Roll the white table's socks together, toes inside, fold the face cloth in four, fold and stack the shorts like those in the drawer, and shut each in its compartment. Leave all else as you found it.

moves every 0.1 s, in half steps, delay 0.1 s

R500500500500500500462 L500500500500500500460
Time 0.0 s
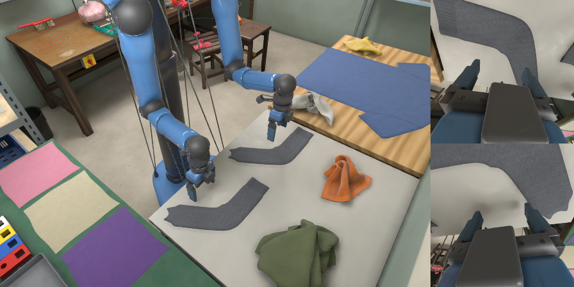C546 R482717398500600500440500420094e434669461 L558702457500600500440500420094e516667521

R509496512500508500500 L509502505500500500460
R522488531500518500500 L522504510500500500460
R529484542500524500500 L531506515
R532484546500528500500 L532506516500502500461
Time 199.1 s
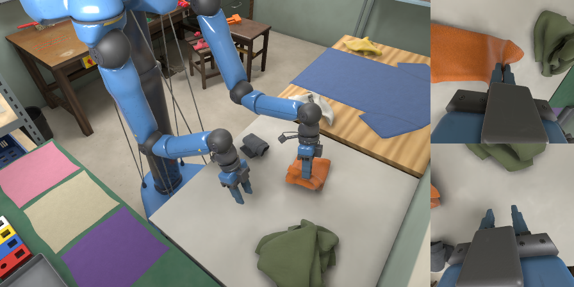C546 R520702380534591475440500420040e436684428 L577704403505591460454467418008e521670483

L509492521489500507500
L511498520487500506500
L511500520487500506500
L511500520487500506500
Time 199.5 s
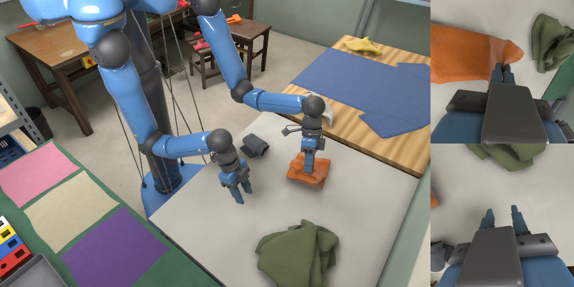C546 R520702380534591475440500420040e436684428 L579702407500588452456457421008e522672488

L513500521486500508500
L511500520486498508500
L511500520487500506500
L510500522487500506500
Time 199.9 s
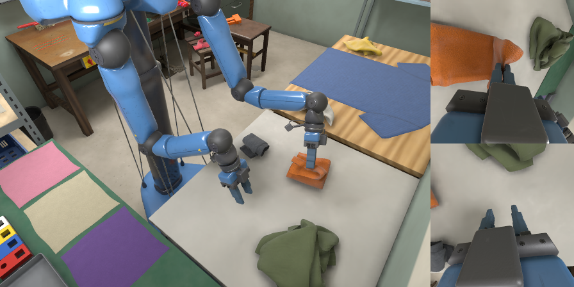C546 R520702380534591475440500420040e436684428 L582702412496582443459446426007e523673493

L510504522489500507500
L510510519489500507500
L511514518487500506500
L511514520487500506500
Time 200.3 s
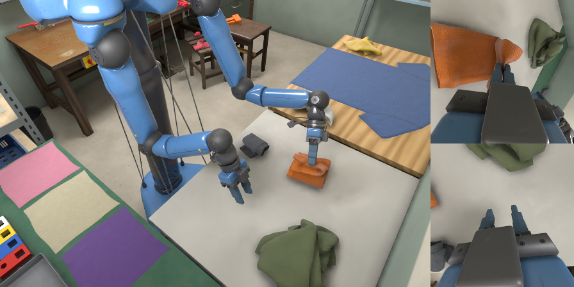C546 R520702380534591475440500420040e436684428 L584704417491576436462438432007e524674497

L510512519489500507500
L510512519489500507500
L511512520487500506500
L510514519488500505500
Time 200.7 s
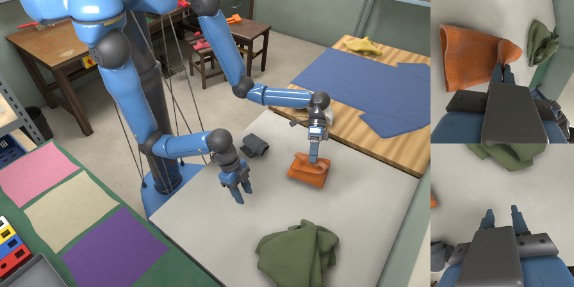C546 R520702380534591475440500420040e436684428 L587707421487569429465430438007e524675500

L509514517491500504500
L509514517493498505500
L510514515494498503500
L508516514494500503500
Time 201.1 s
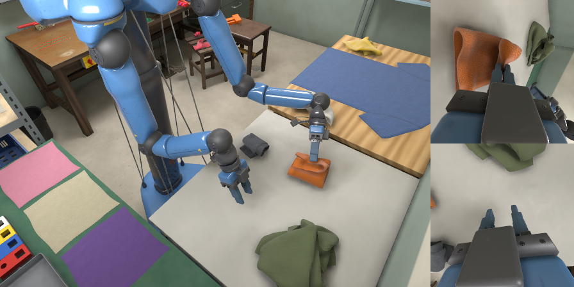C546 R520702380534591475440500420040e436684428 L589710425486564424468424443007e525675503

L507516516494500503500
L507514516494500503500
L504508509
hold
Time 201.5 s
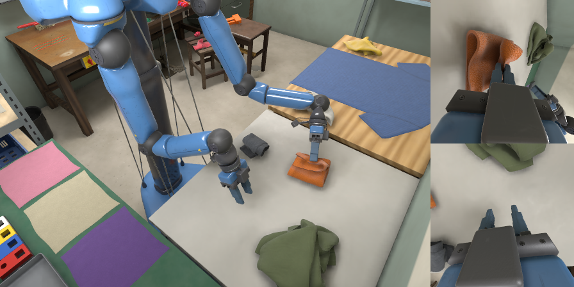C546 R520702380534591474440500420040e436684428 L591714428484560421470421446007e526675505

L498500499
hold
hold
hold
L504506505499500502500
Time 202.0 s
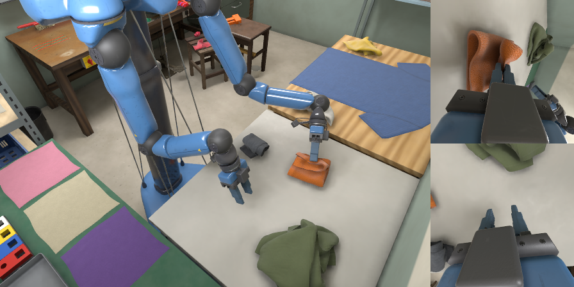C546 R520702380534591475440500420040e436684428 L591714428484560421470421446007e526675505

L506512510496500502500
L506514510496500502500
L506514510496500502500
hold
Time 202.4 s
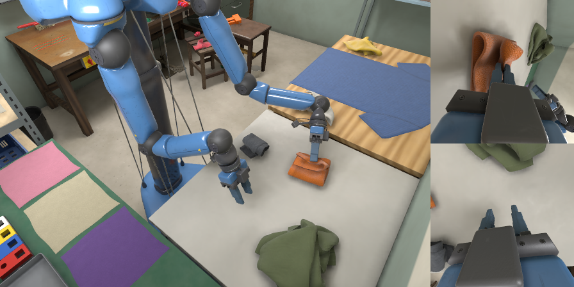C546 R520702380534591474440500420040e436684428 L592716429483558420471420448007e527675505

L501502503
hold
hold
L496490495500500500540
L494482490500500500540
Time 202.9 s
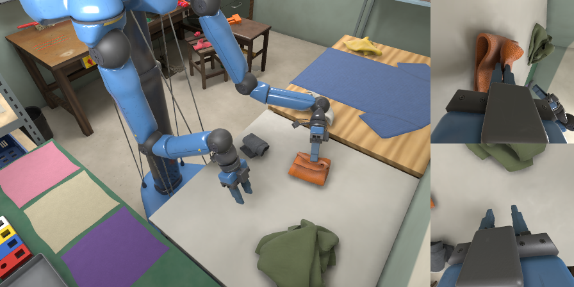C546 R520702380534591474440500420040e436684428 L592717430483557420472419449007e528674505

L494480487500500500540
L493480489500500500540
L495486493500500500532
L498496499
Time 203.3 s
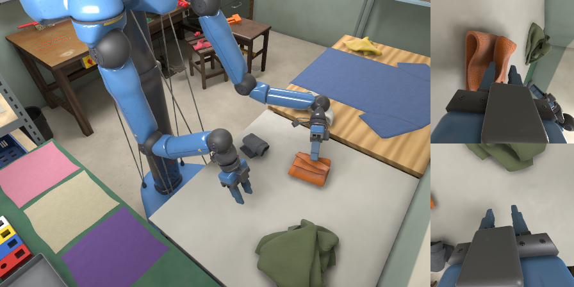C546 R520702380534591474440500420040e436684428 L591713428483557420472419448039e527675505

L504498509
L511496518
L513494521
L512494523
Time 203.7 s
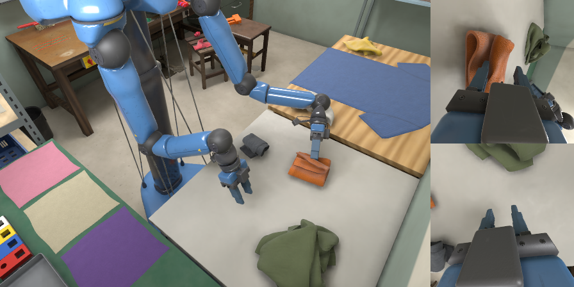C546 R520702380534591475440500420040e436684428 L592712429483557420472419448056e527675505

L512494523
L512494523
L513496521
L511496520
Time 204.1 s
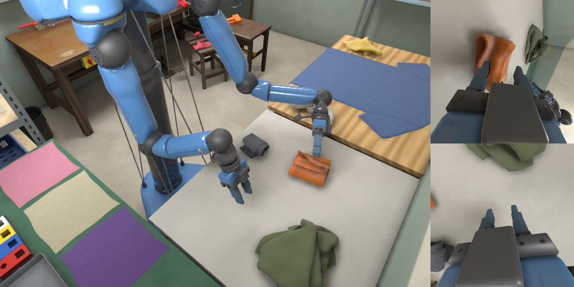C546 R520702380534591474440500420040e436684428 L594711435483557420472419448056e529674507

L507492516513502494500
L504486509524502486500
L503484506528500484500
L503484506528500484500
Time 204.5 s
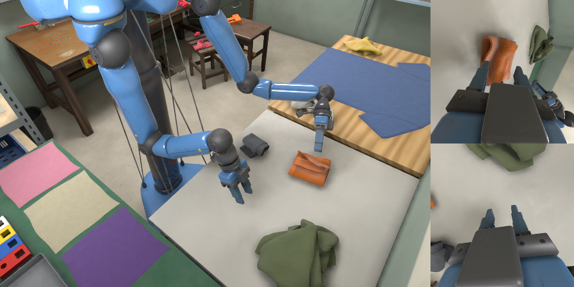C546 R520702380533591474440500420040e436684428 L596709438485565425467426442056e529674507

L503484506529500485500
L505484507529498485500
L507482508528500484500
L504484509525500484500
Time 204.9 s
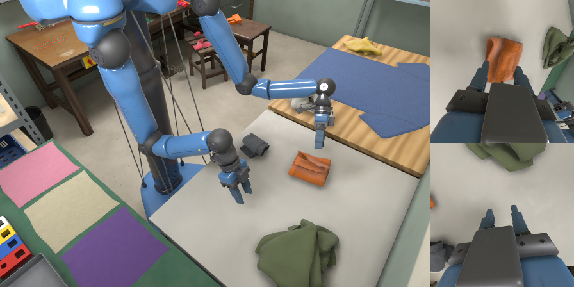C546 R520702380534591474440500420040e436684428 L597706440495581442460445427056e528674504

L501490505517500491500
hold
hold
hold
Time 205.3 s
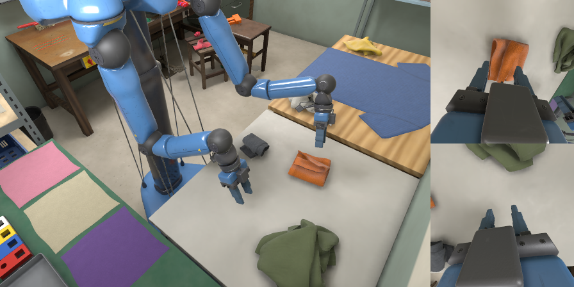C546 R520702380534591475440500420040e436684428 L598704441501588453456458421056e528674502

L486498485510500494460
L468496471521500487460
L461494464525500484460
L461496464525500484460
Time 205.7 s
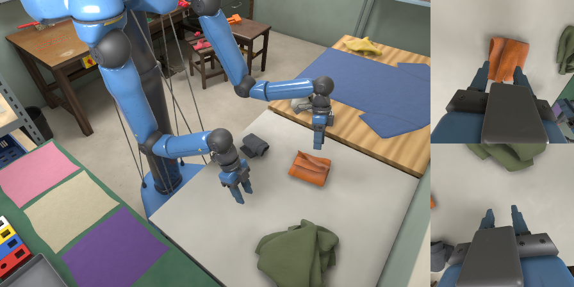C546 R520702380533591474440500420040e436684428 L595703438505591460454466418047e525674499

L462506462521498480468
L464516459517498475500
L464522459513498473500
L467520461513498473500
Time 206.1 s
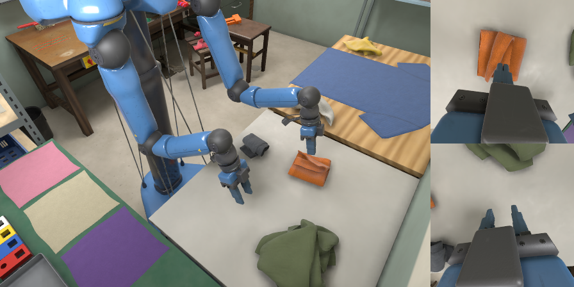C546 R520702380533591474440500420040e436684428 L586705429521595475451488413000e518676494

L479512476507500483500
L493502492503500495500
L500500500500500500500
hold
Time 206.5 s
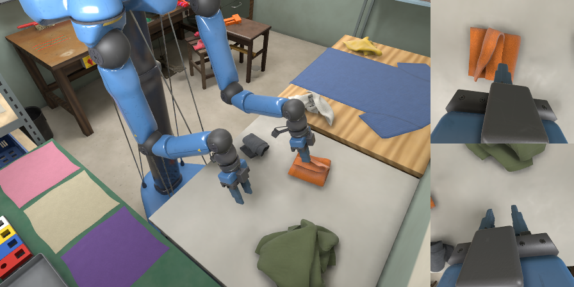C546 R520702380534591475440500420040e436684428 L582708423533593482451500413000e512677492

hold
L500508496506500506500
L501516489512500511500
L502518488513500514500
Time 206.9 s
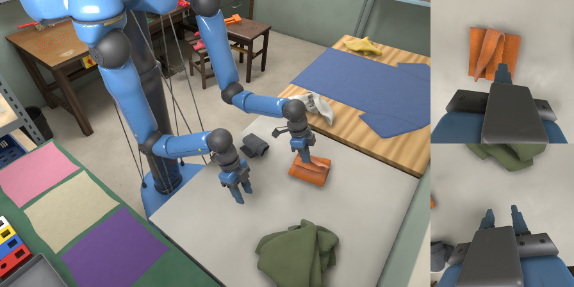C546 R520702380534591474440500420040e436684428 L582708423531593483451500413000e513676491

L502518488513500514500
L502518488513498514500
L501518489513498514500
L501516489513500514500
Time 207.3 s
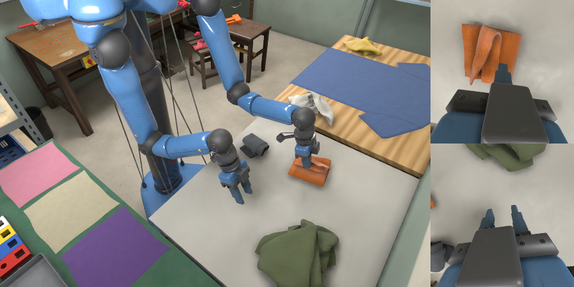C546 R520702380533591474440500420040e436684428 L582713420521598493452504413000e519671484

L503516490511500513500
L502516492507500508500
L501516498
L500516500
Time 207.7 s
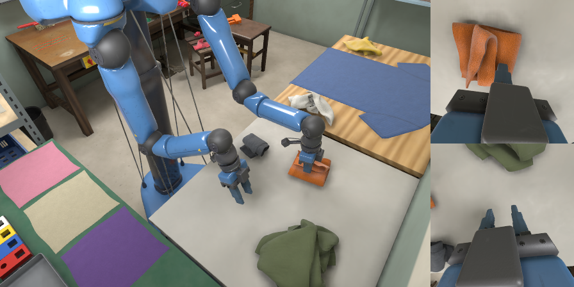C546 R520702380534591474440500420040e436684428 L583717418512599501451507413000e524666478

L500518500
L500516500
L500516500
L500512500
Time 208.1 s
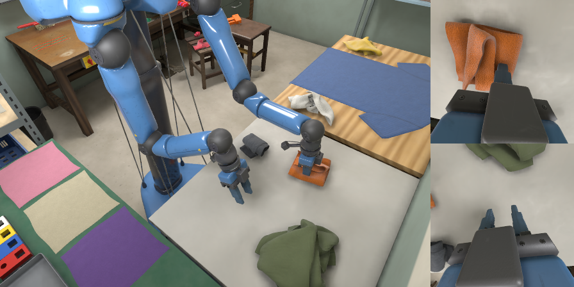C546 R520702380534591474440500420040e436684428 L583721418512599501451506413000e524666478

hold
hold
L505504507500500500540
L508504514500500500540
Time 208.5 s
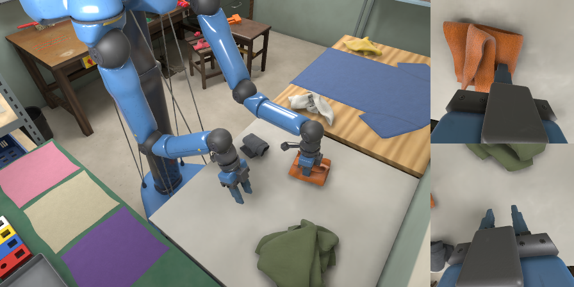C546 R520702380534591474440500420040e436684428 L583721418512599501451506413000e524666478

L510504519500500500540
L510504519500500500540
L509504521502500501540
L508504518502500501532
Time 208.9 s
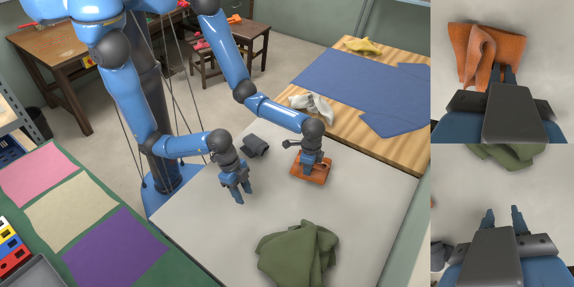C546 R520702380534591475440500420040e436684428 L585721421512599500451506413020e524667480

L505504512
hold
hold
hold
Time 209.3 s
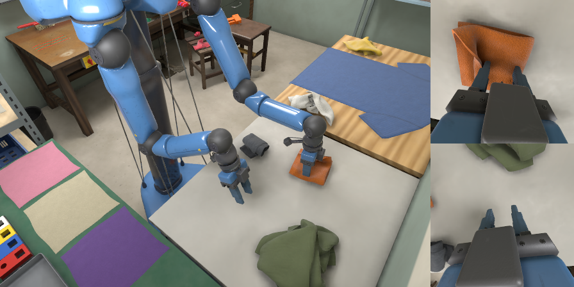C546 R520702380534591474440500420040e436684428 L586721424512599501451506413051e525667481

hold
hold
L504506509500500500540
L510504519500500500540
L513504526500500500540
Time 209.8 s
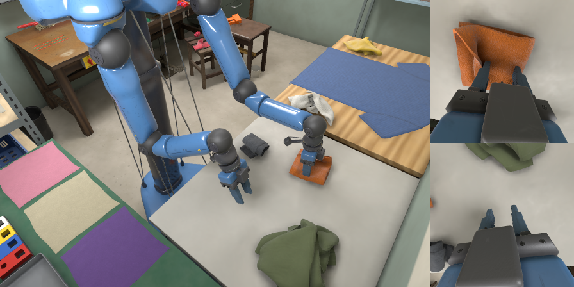C546 R520702380534591474440500420040e436684428 L587721425512599500451506413051e525668482

L512504523500500500540
L507504516503500499539
hold
hold
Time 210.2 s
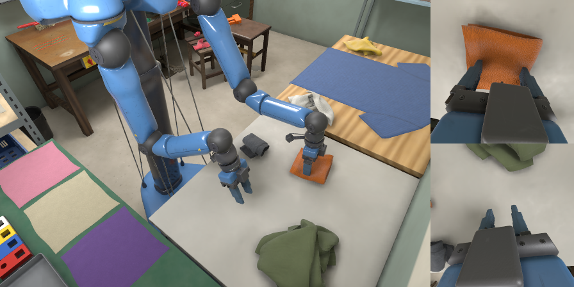C546 R520702380534591474440500420040e436684428 L589721429512599501451507413091e525668484

L498506499500500500500
hold
hold
hold
R490498497 L499508502499500502500
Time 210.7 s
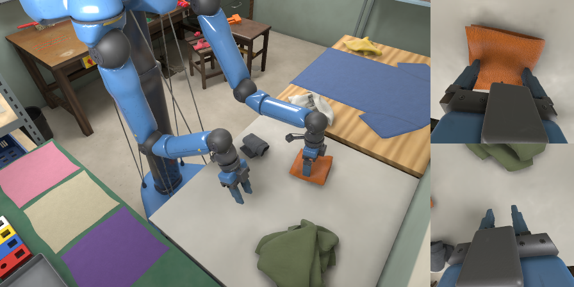C546 R520702380534591474440500420040e436684428 L589721428512599500451506413093e525669484

R480496495 L499508502495500504500
R475496495 L499508502494500506500
R475496495 L497510498495500504500
R474496490 L484510488
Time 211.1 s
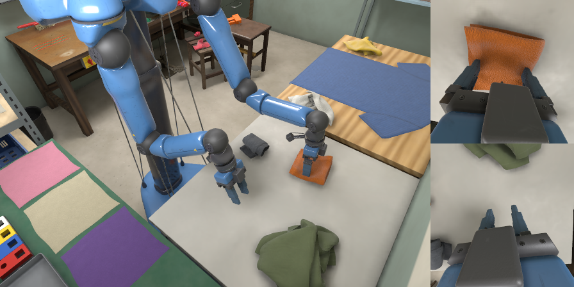C546 R516701379534591474440500420040e434684429 L589721428510599497451502413093e526669485

R471498481 L469508478499502502500
R470498476 L463508472
R468500475 L461508471500502500500
R470500476 L461508471500504500500
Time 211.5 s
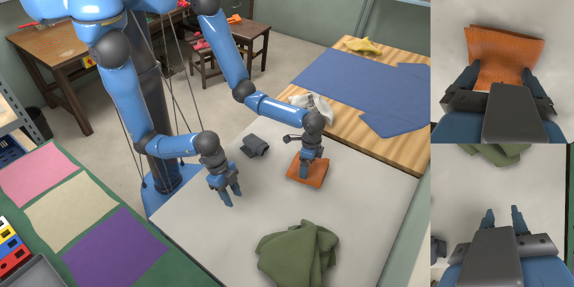C546 R510701376534591475440500420040e431684429 L584721424509599496450501413093e524669484

R470498476 L462508474
R472498477 L462508474499502502500
R471498479 L462508474499502502500
R469498478 L463508472499504502500
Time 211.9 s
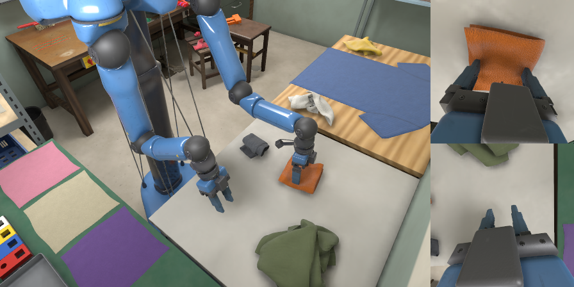C546 R502700370534591475440500420040e428685430 L576721417510599495449501414093e519670482

R470498476 L461508471
R470500476 L460508473501502503500
R469500478 L460508473501502503500
R469498478 L463508472499504502500
